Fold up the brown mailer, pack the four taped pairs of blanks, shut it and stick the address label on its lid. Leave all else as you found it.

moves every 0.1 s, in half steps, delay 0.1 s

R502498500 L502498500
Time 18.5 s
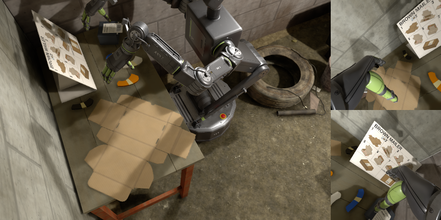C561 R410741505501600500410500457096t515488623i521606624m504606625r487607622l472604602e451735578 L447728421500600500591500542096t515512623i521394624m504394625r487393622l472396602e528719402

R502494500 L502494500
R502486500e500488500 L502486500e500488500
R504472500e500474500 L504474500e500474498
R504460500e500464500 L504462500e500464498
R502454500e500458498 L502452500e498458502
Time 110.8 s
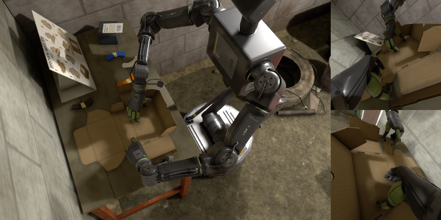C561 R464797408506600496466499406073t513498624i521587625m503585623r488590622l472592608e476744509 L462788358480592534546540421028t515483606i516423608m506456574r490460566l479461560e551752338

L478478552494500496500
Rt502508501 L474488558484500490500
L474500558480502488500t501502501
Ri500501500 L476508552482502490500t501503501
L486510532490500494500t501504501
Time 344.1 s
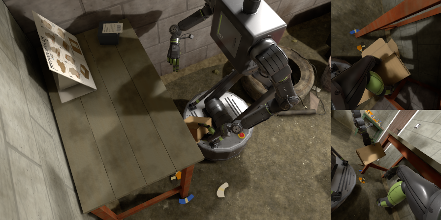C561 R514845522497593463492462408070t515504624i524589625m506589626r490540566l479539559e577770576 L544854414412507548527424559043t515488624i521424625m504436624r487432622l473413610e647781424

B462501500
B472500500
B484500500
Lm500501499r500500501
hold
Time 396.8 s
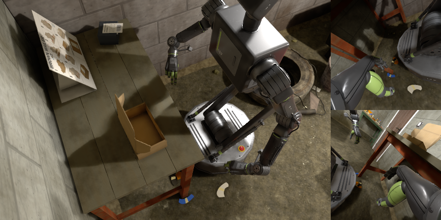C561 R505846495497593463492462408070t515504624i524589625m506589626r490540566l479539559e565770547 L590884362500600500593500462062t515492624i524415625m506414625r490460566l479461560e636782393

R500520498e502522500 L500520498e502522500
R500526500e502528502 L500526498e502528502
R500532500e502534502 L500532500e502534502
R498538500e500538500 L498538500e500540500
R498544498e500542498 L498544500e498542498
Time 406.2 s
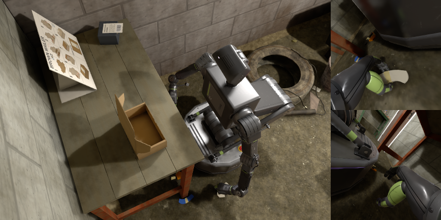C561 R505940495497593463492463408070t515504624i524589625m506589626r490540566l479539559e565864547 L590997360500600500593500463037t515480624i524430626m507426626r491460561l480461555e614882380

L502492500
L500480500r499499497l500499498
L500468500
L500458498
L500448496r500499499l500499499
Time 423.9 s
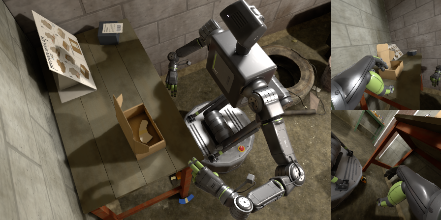C561 R505879495497593463492463408070t515504624i524589625m506589626r490540566l479539559e566804547 L532765331469569565573561470053t515487625i524420625m506419625r490460566l478461560e623776327

L564584507472504524500
L562588511472506524500
L558592512472506524500
L554592514472506524500
L550590516474506522500t500501500i500498500m500499500e527548570
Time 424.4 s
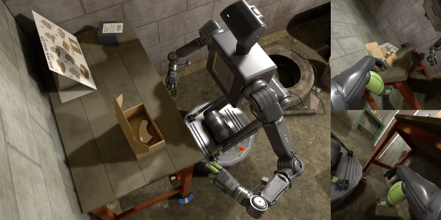C561 R505879495497593463492463408070t515504624i524589625m506589626r490540566l479539559e566804547 L549789332454575548557566452053t515487625i524420625m506419625r490460566l478461560e632796346

L544588518476502516500e529538566
L538584518480496508500e529530564
L534580518488488494500
L530578518494480484500
L528582518496476478500
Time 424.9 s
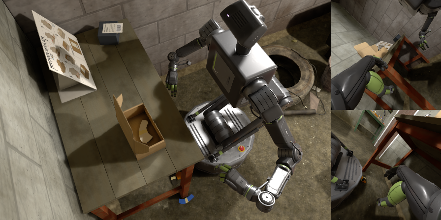C561 R505879495497593463492463408070t515504624i524589625m506589626r490540566l479539559e565804547 L560813336447579532556561443055t515488625i524418625m506418625r490460566l478461560e641804364

L528582516496476478500
L526584516498476478500
L526586516498474478500
L526588516496474478500
L524590518496476478500
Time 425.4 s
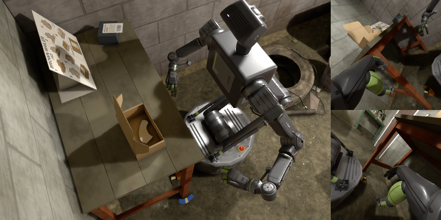C561 R505879495497593463492463408070t515504624i524589625m506589626r490540566l479539559e565804547 L568837340458589518579546458055t515488625i524418625m506418625r490460566l478461560e647806381

L522592518498476478500
L522592516496476478500
L522594514496476478500
L520596514496474480500
L518598516496474480500
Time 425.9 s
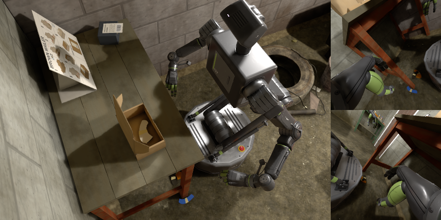C561 R505879495497593463492463408070t515504624i524589625m506589626r490540566l479539559e565804547 L575863344474596508594527478055t515488625i524418625m506418625r490460566l478461560e646808395

L516598516496476478500e498500522
L514600514498476478500e506494502
L516602512498476478500e500500498
L514606514496476478500e490508496
L510598514496478480500e478516502
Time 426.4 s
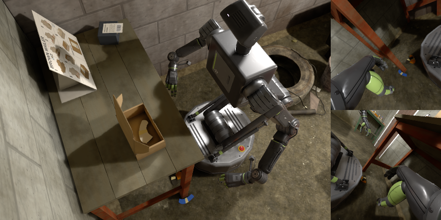C561 R505879495497593463492463408070t515504624i524589625m506589626r490540566l479539559e565804547 L581892348493600502600507500055t515488625i524418625m506418625r490460566l478461560e645809397

L506560508496486488500e482514506
L500518502498494496500
hold
hold
hold
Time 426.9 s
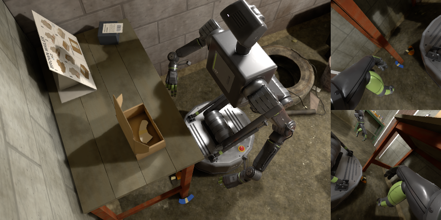C561 R505879495497593463492463408070t515504624i524589625m506589626r490540566l479539559e565804547 L582903349500600500600500509055t515488625i524418625m506418625r490460566l478461560e642811397

L500500500
B502497500
B507489500
B514477500
B521465500
B527456500
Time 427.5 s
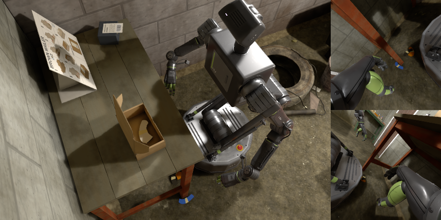C561 R499879499496593463492463407070t515504624i524589625m506589626r490540566l479539559e556804553 L576903353500600500600500509055t515488625i524418625m506418625r490460566l478461560e633811403

B530451500
L500498500 B531449500
B531450500
B529454500
B524461500
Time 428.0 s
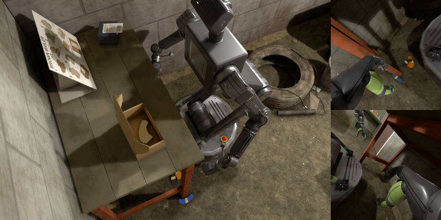C561 R472879516497593463492462408070t515504624i524589625m506589626r490540566l479539559e530804570 L549903371500600499600500509055t515488625i524418625m506418625r490460566l478461560e607811421

B518471500
B511482500
B504493500
hold
hold
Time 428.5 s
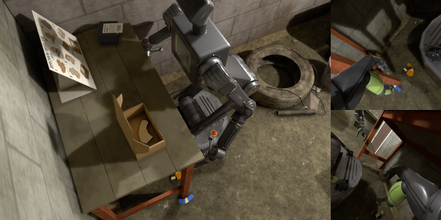C561 R461879524497593463492462408070t515504624i524589625m506589626r490540566l479539559e522803576 L538903378500600499600500509055t515488625i524418625m506418625r490460566l478461560e598811426

hold
hold
hold
hold
hold
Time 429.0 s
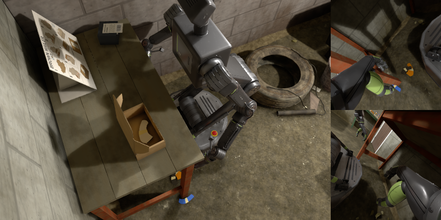C561 R461879523497593463492462408070t515504624i524589625m506589626r490540566l479539559e521804576 L538903378500600500600500509055t515488625i524418625m506418625r490460566l478461560e598811426

hold
R500504500 L500506500
R498514500e502514500 L500514500e500514500
R498524498e502526502 L498522500e502526502
R500532498e502534502 L500532500e504534502
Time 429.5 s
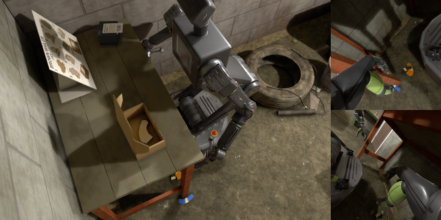C561 R461882523497593463492463408070t515504624i524589625m506589626r490540566l479539559e521807576 L538906378500600500600500509055t515488625i524418625m506418625r490460566l478461560e598814426

R500538500e502538500 L500540498e500538500
R500548500e500544496 L500548498e496542498
R498548498e498544496 L498548498e496542498
R500542498e500542498 L500542500e500540500
R500538500e502540500 L500538500e502540502
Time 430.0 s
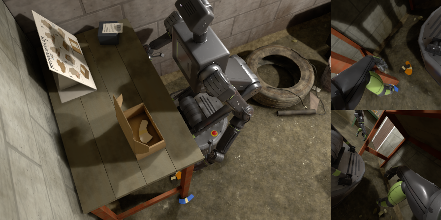C561 R461895523497593463492462408070t515504624i524589625m506589626r490540566l479539559e521818575 L538918378500600500600500509055t515488625i524418625m506418625r490460566l478461560e597825426

R500540500e502540502 L500540500e502540502
R498540500e500540502 L498542500e500542500
R498542500e500540500 L498542500e500542500
R500538500e502540500 L500538498e502540502
R500540498e502540500 L500540500e502540502
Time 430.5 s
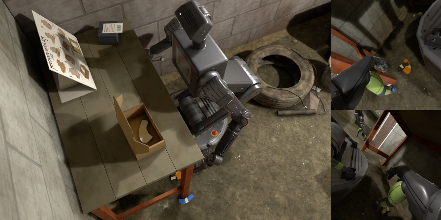C561 R461906524497593463492462408070t515504624i524589625m506589626r490540566l479539559e521830575 L538930378500600500600500509055t515488625i524418625m506418625r490460566l478461560e597837426

R500538498e502540500 L500538500e502540502
R498540500e502540500 L500540500e500540500
R500538500e502540500 L500540500e502540500
R500540500e502540500 L498540500e500540500
R500538500e502538502 L500538498e502540502
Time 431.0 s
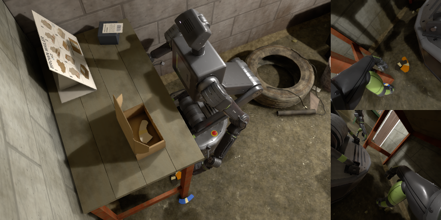C561 R461917524497593463492463408070t515504624i524589625m506589626r490540566l479539559e521841575 L538941378500600500600500509055t515488625i524418625m506418625r490460566l478461560e597848426

R498538498e500540502 L500538500e502540502
R498540500e502540500 L500538500e502540502
R500542500e502540500 L500542500e500540500
R500538500e502540500 L500540500e500540500
R500536500e502538502 L498538500e502540500
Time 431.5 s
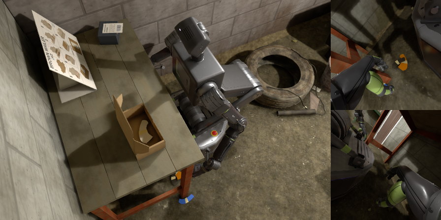C561 R461928523497593463492462408070t515504624i524589625m506589626r490540566l479539559e521852575 L538952378500600500600500509055t515488625i524418625m506418625r490460566l478461560e597859426

R500540500e502540500 L500540500e500540500
R500540498e502540500 L500540500e500540500
R498536498e502538502 L500536498e502538502
R498530500e504536504 L500530500e506536502
R500522500e504528506 L500522500e506530504
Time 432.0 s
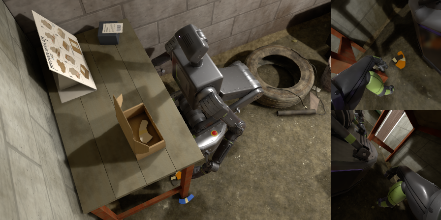C561 R461939523497593463492463408070t515504624i524589625m506589626r490540566l479539559e521863575 L538962378500600500600500509055t515488625i524418625m506418625r490460566l478461560e598870426

R500512500e504516504 L500512500e504518502
hold
hold
L466514514504506496500t500498500i500502500m500503500
L434526527508512490500t500497500m500502500
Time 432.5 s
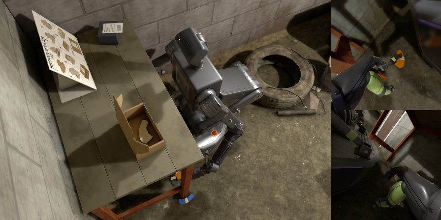C561 R461940523497593463492463408070t515504624i524589625m506589626r490540566l479539559e521865576 L536965379501600501600499507055t515488625i524418625m506419625r490460566l478461560e597873425

L426530527510516488500t500492499i500504500m500504499r500500498l501500498
L432532519510516488500t500499500i500501500m500501500r501500500l501500500
L438534509512516488500t500495499i500503500m500504499r500500499l501500499
L442536500510512490500t500501500i500501500m500501500r500500501l500500501
L450536490502496498500
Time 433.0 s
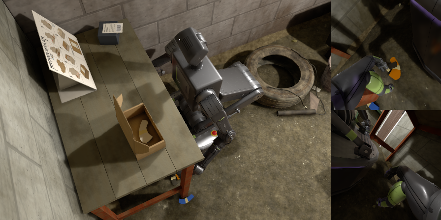C561 R461940523497593463492463408070t515504624i524589625m506589626r490540566l479539559e521865576 L518974384513599509599488493045t515482624i524422625m506423625r490460565l479461559e580881416

L458538484494480504500e460512492
L462542482490472510500e466508496
L462544478488468512500e466508492
L464546472488466512500e462508484
L470542468488466512500e456508486
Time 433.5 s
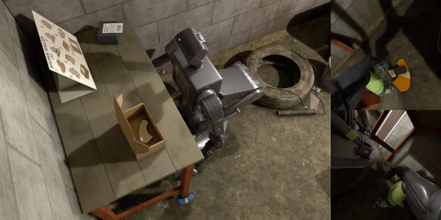C561 R461940523497593463492462408070t515504624i524589625m506589626r490540566l479539559e521865576 L506986378503600504598496519046t515484624i524422625m506423625r490460566l479461560e569884413

L484526478492478506500
R500500500
L500500498498500500500
hold
hold
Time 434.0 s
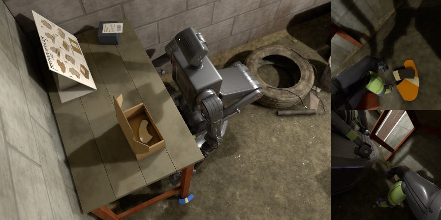C561 R461940523497593463492463408070t515504624i524589625m506589626r490540566l479539559e522865576 L504989375500600500596500528046t515484624i524422625m506423625r490460566l479461560e565885412

hold
hold
L502500500
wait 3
L496514496
L494528494
